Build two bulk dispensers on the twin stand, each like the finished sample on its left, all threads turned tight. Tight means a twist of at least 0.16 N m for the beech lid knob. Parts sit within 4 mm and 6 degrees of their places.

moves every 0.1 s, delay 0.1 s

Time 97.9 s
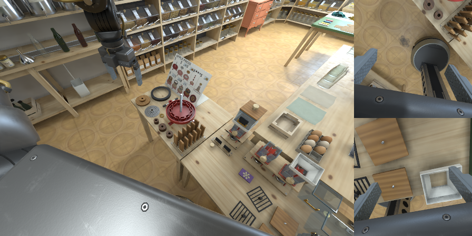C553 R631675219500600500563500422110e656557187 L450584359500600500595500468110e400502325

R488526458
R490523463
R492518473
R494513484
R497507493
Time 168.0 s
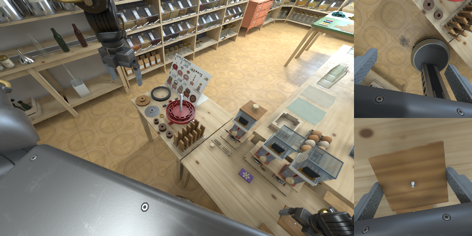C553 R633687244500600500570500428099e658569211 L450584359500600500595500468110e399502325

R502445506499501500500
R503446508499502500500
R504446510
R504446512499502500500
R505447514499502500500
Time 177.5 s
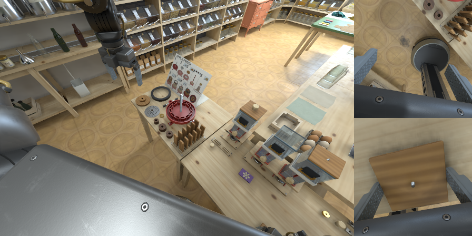C553 R606706226499600500563500422099e652590214 L450584359500600500595500468110e400502325

R501464503
R502453507
R503447511e510468495
R504446516e509469501
R505448521e507473507
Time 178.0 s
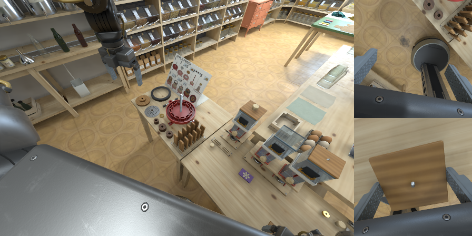C553 R606686229499600500563501422099e656577210 L450584359500600500595500468110e400502325

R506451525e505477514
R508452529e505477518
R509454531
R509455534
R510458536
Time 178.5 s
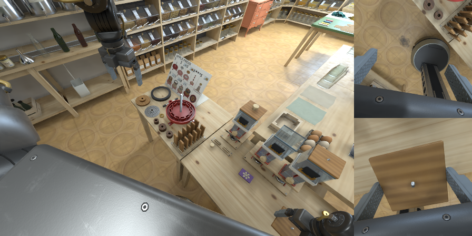C553 R610659243499600500563501422099e659564216 L450584359500600500595500468110e400502325

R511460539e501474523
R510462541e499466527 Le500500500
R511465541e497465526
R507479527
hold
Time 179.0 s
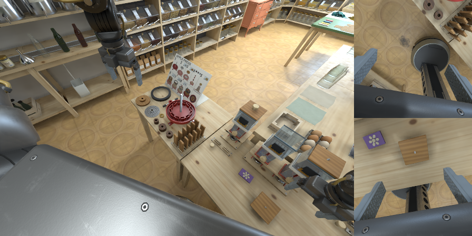C553 R615638263499600500563500422095e659548228 L450584359500600500595500468110e400502325

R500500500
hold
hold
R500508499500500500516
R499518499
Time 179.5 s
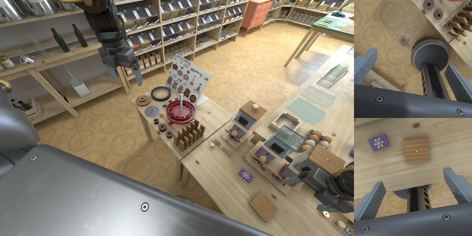C553 R616637266499600500563500422095e659547230 L450584359500600500595500468110e399502325

R499531497500501500500
R499542496
R500549495500502500500
R499551494500502500500e497526507
R499551495501502500500
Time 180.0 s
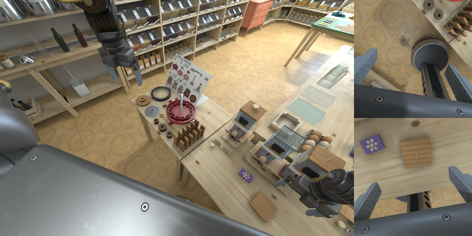C553 R616655264499600499561500421110e658557232 L450584359500600500595500468110e400502325

R499551496501503499500
R498550496501503500500
R499549495501502500500
R499546496501502500500
R499539497e492522507
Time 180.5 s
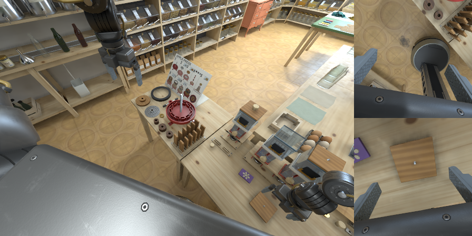C553 R615682262500600500558500418110e655573235 L450584359500600500595500468110e400502325

R499528498
R499518499
R500509499
hold
hold
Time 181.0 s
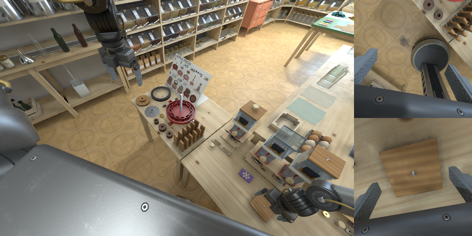C553 R615697260500600500557500418110e652581237 L450584359500600500595500468110e400502325

hold
R499505500
R499511500
R499517500
R499519500
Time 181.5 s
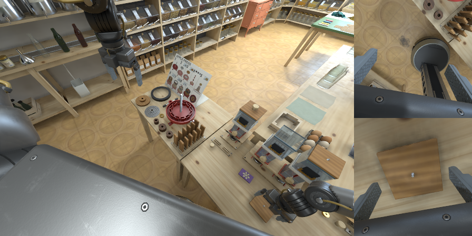C553 R615699260500600500557500418110e651583237 L450584359500600500595500468110e400502325

R500516500
R500511500
R500506500
hold
hold
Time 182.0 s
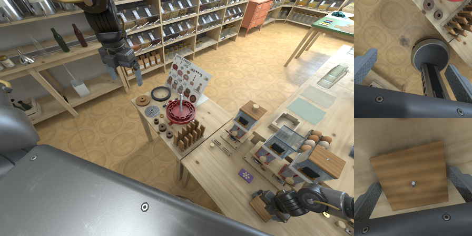C553 R614706260500600500557500418110e649588239 L450584359500600500595500468110e399502325

hold
R500500500500499500485
hold
hold
hold
hold
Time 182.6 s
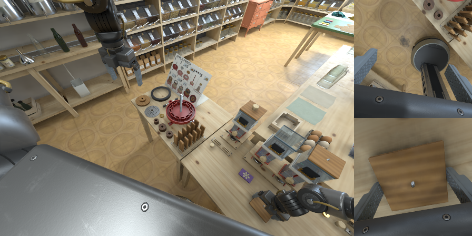C553 R614706260500600500558500418100e649588239 L450584359500600500595500468110e400502325

hold
R500499500500501500495
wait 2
R500500500
hold
R500496500
R500488500
R500475500
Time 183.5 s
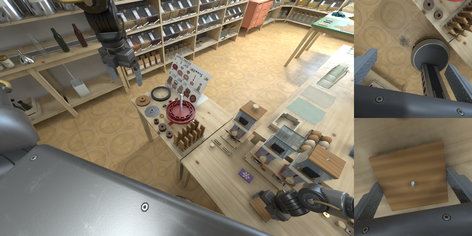C553 R614705260500600500557500418099e649587238 L450584359500600500595500468110e399502325

R500462500e510475496
R500453502499499500500
R500449503
R501448504
R502448505500499500500
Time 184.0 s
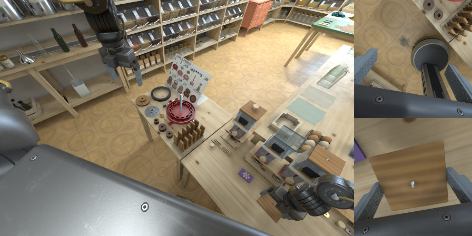C553 R615682261500600500558500418099e655574235 L450584359500600500595500468110e400502325

R502447507
R502448509500499500500e505468499
R503449511499499500500
R504448514499499500500
R504450517499498500500
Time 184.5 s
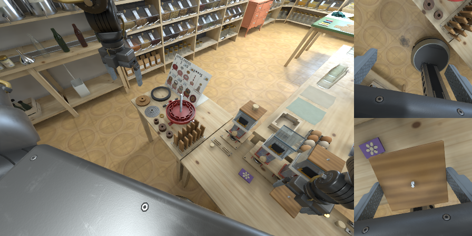C553 R616654266500600500559501419099e658558233 L450584359500600500595500468110e399502325

R505451521
R506453525e497468510
R508457529500499500500e493463515
R509462534500498500500e491461518
R510467540e490468521
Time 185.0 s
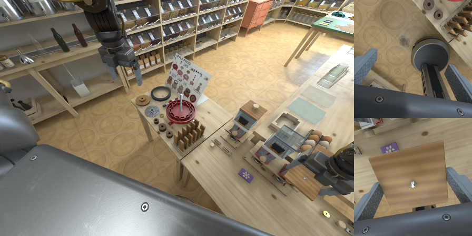C553 R619629279500600500561500421099e657541236 L450584359500600500595500468110e399502325

R511475545500499500500e489479525
R513483548
R514493550500499499500
R514502550
R513509548501499500500
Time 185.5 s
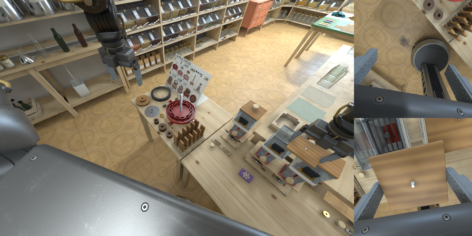C553 R626620304500600499563500422099e651531250 L450584359500600500595500468110e400502325

R511514542501499500500
R508515532
R506514520
R503510509
hold
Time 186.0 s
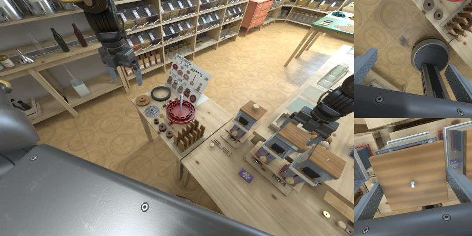C553 R630626321499600500564500423099e643535265 L450584358500600500595500468110e400502325

hold
R500500499
hold
R500502501500500499500
R500504501501500498500e499499501
